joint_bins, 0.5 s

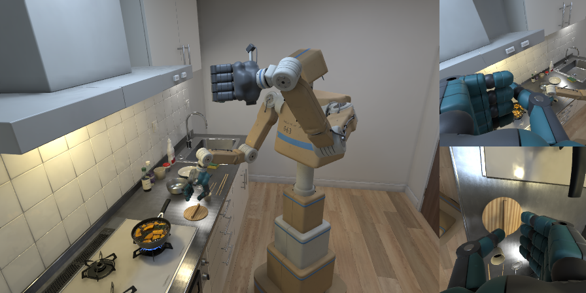R joints 29 7 83 -5 -99 47, 604 -278 123, 22 -21 -95, 70 -65 30, 33, tips 0 -31 180, 43 28 183, 14 28 183, -14 28 183, -43 28 183. L joints 76 45 68 -79 85 -135, 659 162 804, 35 -91 -21, -92 -29 -25, 0, tips 0 -1 180, 43 -9 145, 14 -9 145, -14 -9 145, -43 -9 145. Torso joints 703. Camera 1135 995 971, -46 -81 -37, -86 51 -6

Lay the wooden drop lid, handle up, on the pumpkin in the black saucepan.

126 127 127 124 132 135 53 128 128 128 128 128 128 128 128 128 128 128 128 128 128 128 128 129 128 129 128 128 0 128 128 128 128 128 128 128 128 128 128 128 128 128 128 128 128
